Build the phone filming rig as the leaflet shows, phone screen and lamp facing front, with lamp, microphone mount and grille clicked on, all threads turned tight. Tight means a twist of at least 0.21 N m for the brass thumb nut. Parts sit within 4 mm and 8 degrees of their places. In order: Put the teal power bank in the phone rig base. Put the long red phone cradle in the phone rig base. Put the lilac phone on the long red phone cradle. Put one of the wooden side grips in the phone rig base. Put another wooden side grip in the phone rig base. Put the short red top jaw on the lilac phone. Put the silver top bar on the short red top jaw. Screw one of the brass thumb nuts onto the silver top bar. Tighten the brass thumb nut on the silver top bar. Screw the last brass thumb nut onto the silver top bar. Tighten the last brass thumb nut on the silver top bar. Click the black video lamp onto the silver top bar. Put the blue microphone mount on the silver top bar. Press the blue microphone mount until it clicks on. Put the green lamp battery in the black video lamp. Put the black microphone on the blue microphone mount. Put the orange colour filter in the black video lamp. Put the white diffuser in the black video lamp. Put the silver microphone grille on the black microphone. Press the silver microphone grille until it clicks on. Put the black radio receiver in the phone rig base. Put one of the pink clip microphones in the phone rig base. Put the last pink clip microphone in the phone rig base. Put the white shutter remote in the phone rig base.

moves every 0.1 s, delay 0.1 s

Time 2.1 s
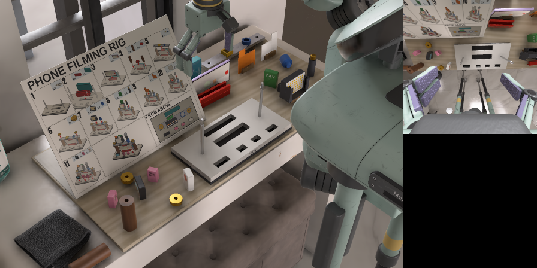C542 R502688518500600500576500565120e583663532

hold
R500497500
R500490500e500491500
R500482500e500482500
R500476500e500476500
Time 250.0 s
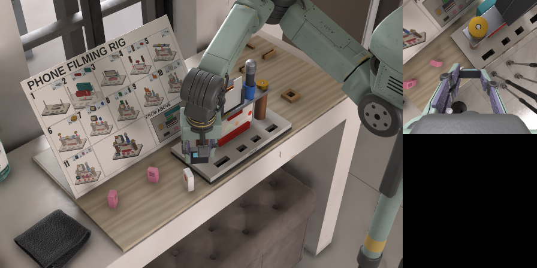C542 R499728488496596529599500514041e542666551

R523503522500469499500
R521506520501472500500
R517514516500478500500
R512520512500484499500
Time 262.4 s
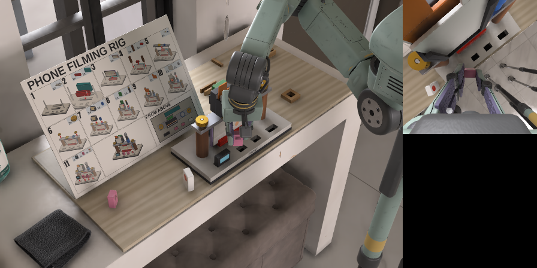C542 R521728502497596529599500512023e557671566

R508504517500467500500e533509521
R507507517500469499500e536504518
R506511514501473500500
R505517510500479500500
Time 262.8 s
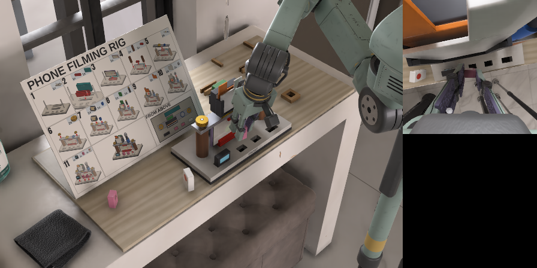C542 R524730509485596525583499555023e571673575

R503522506500488500500
R502521502
R501513500500499500500
R500505500
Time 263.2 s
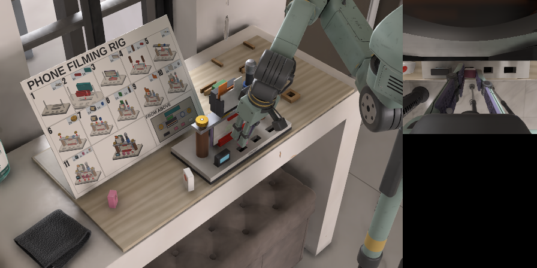C542 R525739511481596522574499567023e577680579

hold
hold
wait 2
R499502500
R499504500
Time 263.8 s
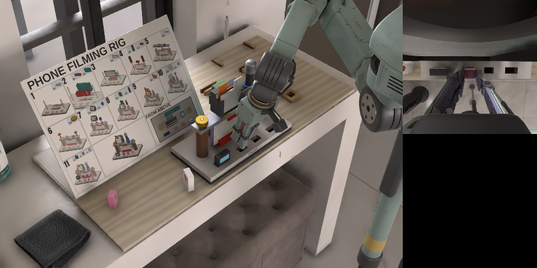C542 R525739512481596522574500567023e577680579

R499507500
R500509500
R500507500
hold
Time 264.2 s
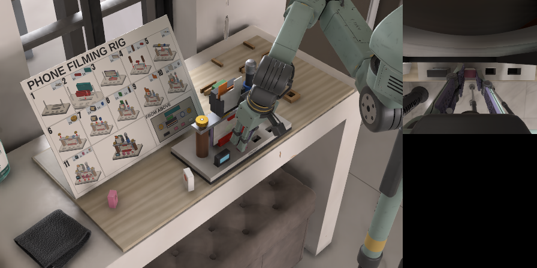C542 R525742512481596522574500567023e577682579

hold
R500505500
R500509500
R500507500
R500502500500500500511
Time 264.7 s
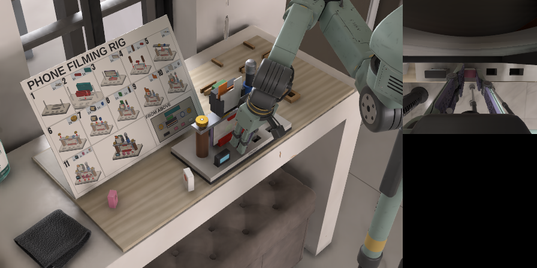C542 R525744512481596522574499567023e576683579

hold
hold
hold
hold
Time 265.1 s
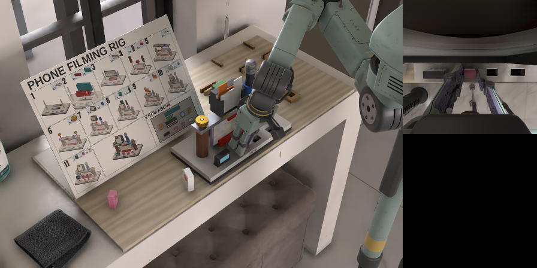C542 R525745512481596522574499567034e576683579

hold
R500482500
R500464500
R500454500
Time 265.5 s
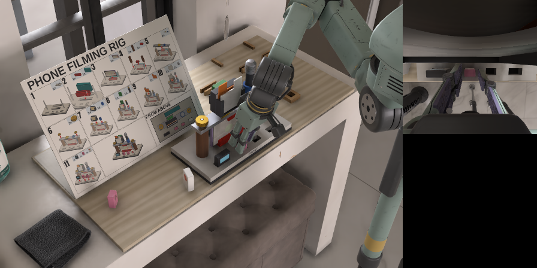C542 R525740511481596522574500567035e576682579

R500455500
R500455500
R500454500
R499455500
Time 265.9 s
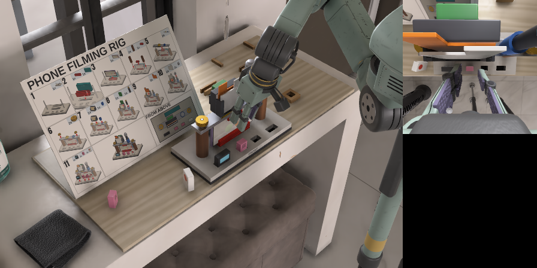C542 R525722511481596522574500567035e579673578

R499455500
R500456500
R500454500
R500454500
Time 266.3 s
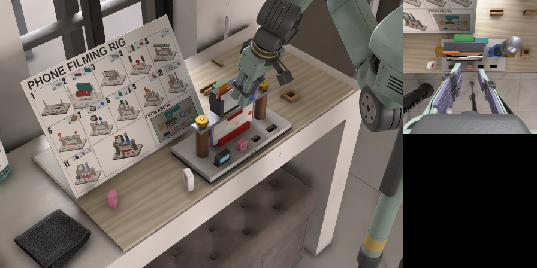C542 R525703511481596522574500567035e580666575

R499457500
R500473500
hold
hold
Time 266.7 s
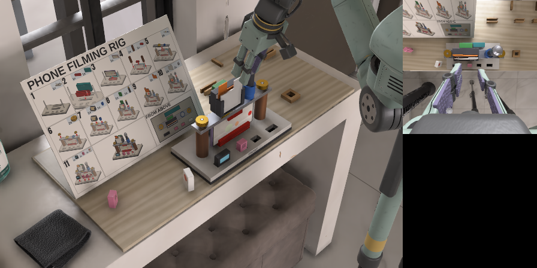C542 R525689511481596522574500567035e581659572

hold
R499500500
B499500500
B495495500
B487486500
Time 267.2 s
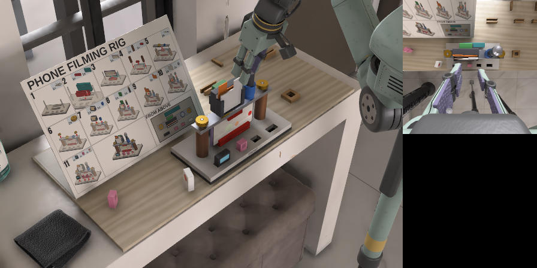C542 R525689511481596522574499567035e581659571

B478476500
B471469500
B468465500
B468465500
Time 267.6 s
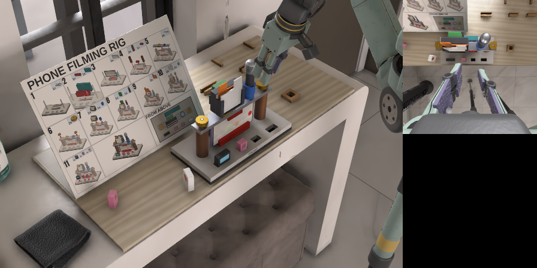C542 R539689511481596522574499567035e592659571

B471469500
B478477500
B487486500
hold
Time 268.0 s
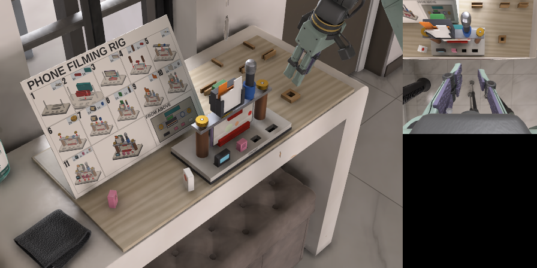C542 R554689510481596522574500567035e610659570

hold
R499501500500500500500
hold
hold
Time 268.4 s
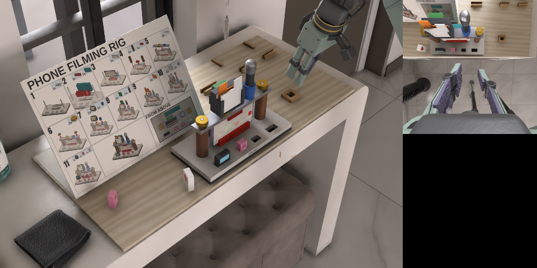C542 R555689510481596522574500567035e611659570

hold
hold
R485500494500497500500
R469502489500495500500
R457509484500493500500
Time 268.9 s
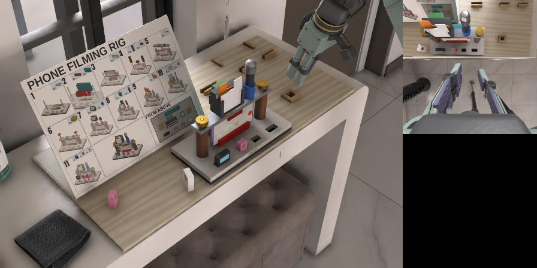C542 R554689510480596522573500568035e610659570

R453515483500492500500
R450518481500491501500
R450519481500491501500
R450520481500490501500
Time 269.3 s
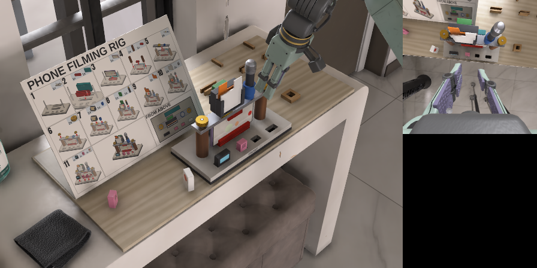C542 R535694503479596519566499576035e595659564

R449520481500490501500
R450520482500491501500
R449520481500491501500
R449519481500491501500
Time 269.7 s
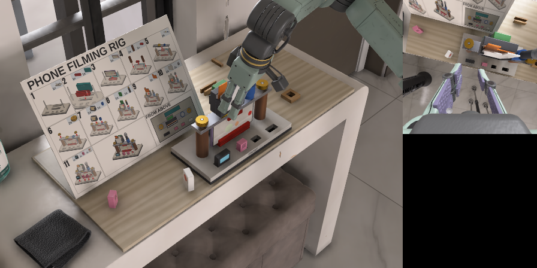C542 R514702495477596517555499583035e581663556

R450519481499491501500
R449520481499491501500
R450520482500491501500
R450520482500490502500
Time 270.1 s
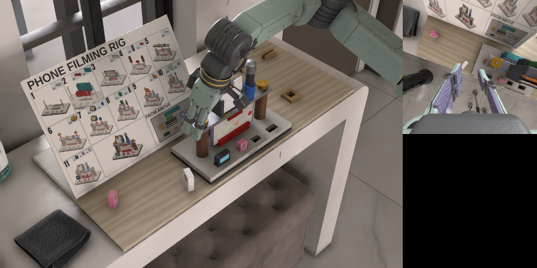C542 R494710487475596513544500590035e568669546

R449520481500490502500
R449520481500491501500
R450519481500491501500
R450520481500491501500
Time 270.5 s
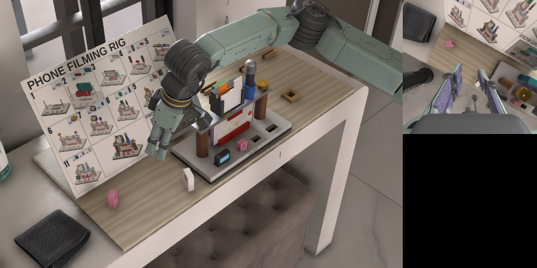C542 R473718480473596510533500595035e557675532

R453521482500491501500
R458524485500492501500
R465526488500494502500
R477528492500496502500
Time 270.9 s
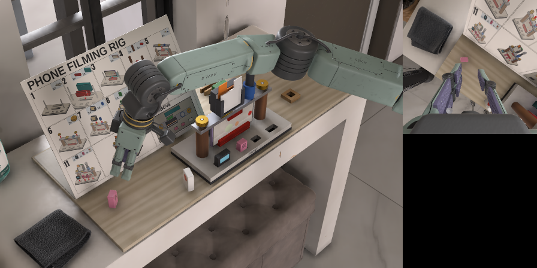C542 R456725473473596507522500598035e548682514

R489527496
R497518499
R499507500
hold
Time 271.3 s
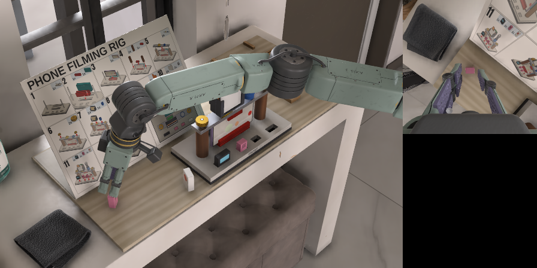C542 R448736471472596505518500598035e546688508

hold
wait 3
R500500501
hold
hold
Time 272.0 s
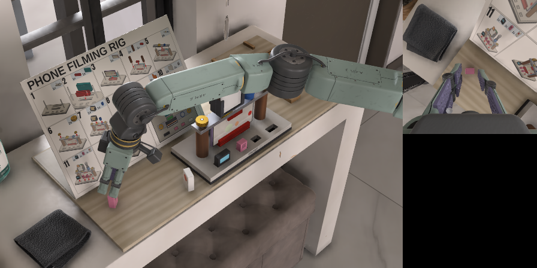C542 R448737471471596505518500598035e546688508

hold
R500506500
R500513500500499500500
R500517500
R500516500
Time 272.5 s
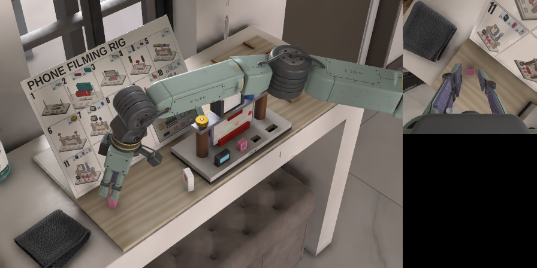C542 R448739471471596505517500599035e546689509

R500515500
R500515500
R500511500
hold
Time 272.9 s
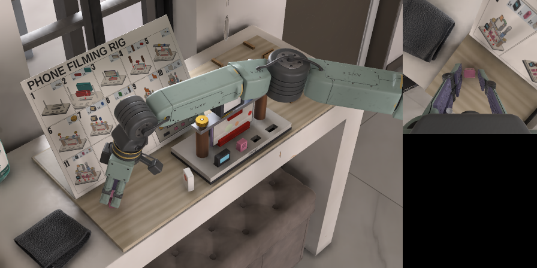C542 R448746471471596505517500599035e546692510

hold
R500499499500499500485
hold
hold
hold
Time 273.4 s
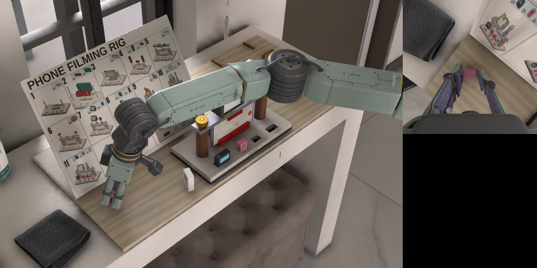C542 R448747471471596505516500599030e546693510

hold
hold
R500500500500500500494
hold
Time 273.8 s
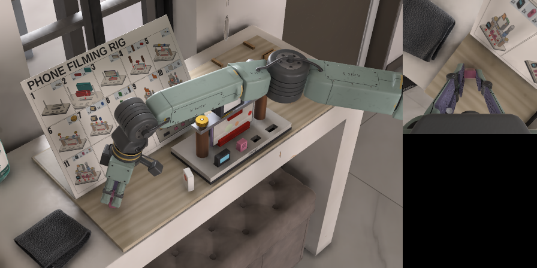C542 R448747471471596505516500599024e546693510

hold
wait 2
R502484501500501500500
R505469502
R513463504500503500500
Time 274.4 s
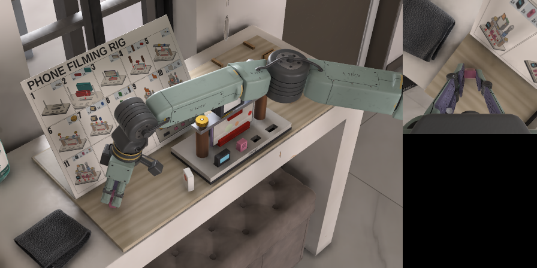C542 R448745471471596505516500599023e546692510

R523470507500505500500
R535479511500507499500e513487538
R544487514500508499500
R551494515500510499500
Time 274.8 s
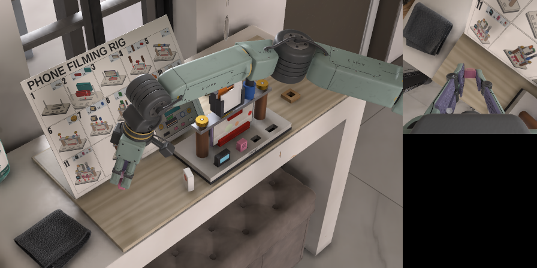C542 R457732473471595507522500597023e549684519

R555497517500511499500
R557499517499511499500
R556499517499511498500
R555499518500511498500
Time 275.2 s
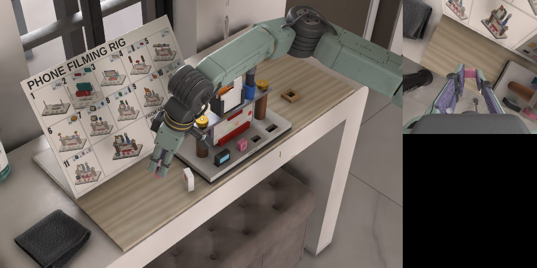C542 R479730480471595511536501593023e559680538

R553499520500511498500
R551499524500511499500
R550499528500511499500e531496532
R547498532500511499500e533499532
